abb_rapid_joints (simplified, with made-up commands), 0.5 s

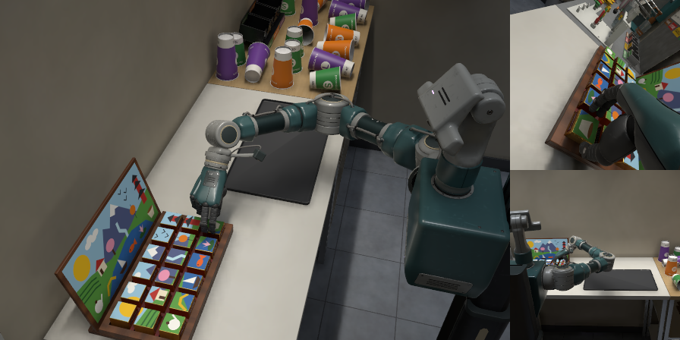R joints 78 39 -74 85 109 -66 -51, 571 -35 68, 5 9 -100, 0 100 9, 48, tips 15 15 124, 24 78 125, 7 78 125, -10 42 56, -22 41 51. Torso joints 634. Base. Camera 236 817 1032, 19 -73 -66, -97 -26 0
MoveAbsJ [77.6,38.5,-74.1,85.0,108.9,-66.4,-51.1], v10, fine, tool0;
g_MoveTo 48.1;
Set_thumb [14.6,15.3,124.3];
Set_index [24.1,78.2,125.4];
Set_middle [6.8,78.5,125.2];
Set_ring [-9.8,41.8,56.3];
Set_little [-21.8,41.5,51.4];
Set_torso [634.1];
Set_base [0.0,0.0,0.0];

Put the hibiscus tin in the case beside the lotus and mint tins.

MoveAbsJ [84.8,38.6,-75.1,88.3,109.6,-71.9,-43.4], v150, fine, tool0;
g_MoveTo 49.2;
Set_thumb [14.7,15.2,124.4];
Set_index [24.1,79.0,125.4];
Set_middle [6.8,79.3,125.1];
Set_ring [-9.7,39.8,64.2];
Set_little [-20.8,39.2,56.6];
Set_torso [635.5];
